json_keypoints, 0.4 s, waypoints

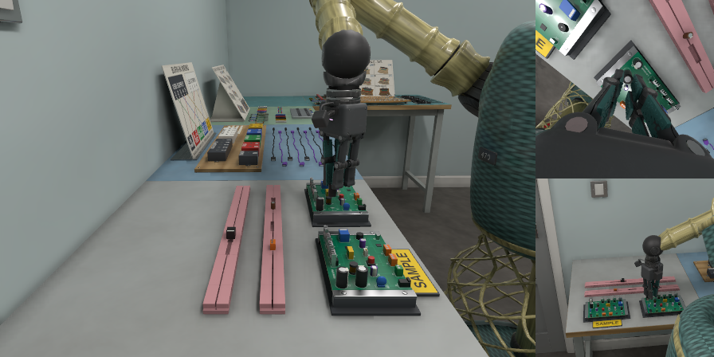R 553 78 90, 0 1 -100, 45 -89 0, 15. Camera 730 771 327, -5 -95 -32, -100 5 -1
{"arm": {"points": [552.7, 77.7, 210.3, 545.1, 93.9, 90.4, 560.9, 62.9, 90.2]}}

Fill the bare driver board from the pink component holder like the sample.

{"arm": {"points": [549.9, 74.3, 196.8, 544.9, 83.5, 76.8, 553.9, 65.7, 76.7]}}
